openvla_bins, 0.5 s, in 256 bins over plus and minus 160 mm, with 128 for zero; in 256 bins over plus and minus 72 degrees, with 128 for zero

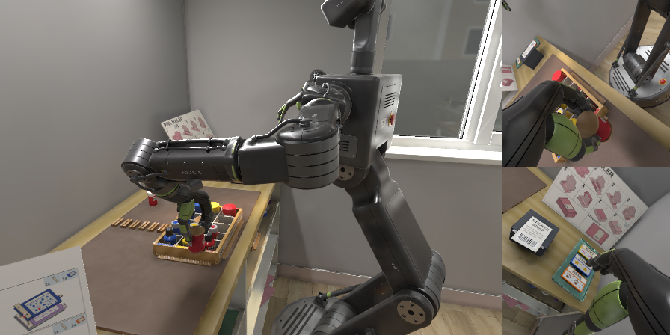R 194 -214 1375, 1 94 33, -97 -7 22, 96, tips 15 -12 123, 21 106 124, 4 106 125, -13 107 122, -28 104 102. L -128 148 676, 0 95 31, -52 27 -81, 30, tips 15 -24 124, 24 -69 125, 7 -69 125, -10 -41 58, -21 -41 52. Base. Camera 1301, 0 -94 -33

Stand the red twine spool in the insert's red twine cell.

128 128 128 128 128 128 255 128 128 128 128 128 128 128 128 128 128 128 128 128 128 128 146 93 209 129 161 140 39 128 128 128 128 128 128 128 128 128 127 127 127 128 128 128 128 128 128
